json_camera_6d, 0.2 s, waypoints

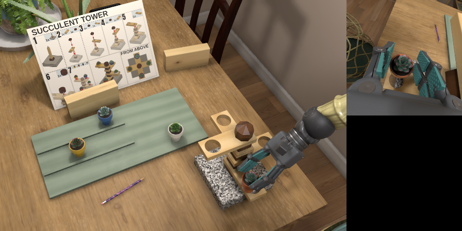R 218 168 1094, -71 65 28, -43 -71 56, 51. Camera 1123, 2 -63 -78
{"arm": {"position": [0.218, 0.168, 1.094], "rotation": [-0.562, -0.273, -0.781, -0.431, -0.709, 0.558], "gripper": 0.051}}

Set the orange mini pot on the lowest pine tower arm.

{"arm": {"position": [0.235, 0.168, 1.109], "rotation": [-0.561, -0.274, -0.781, -0.431, -0.709, 0.558], "gripper": 0.041}}
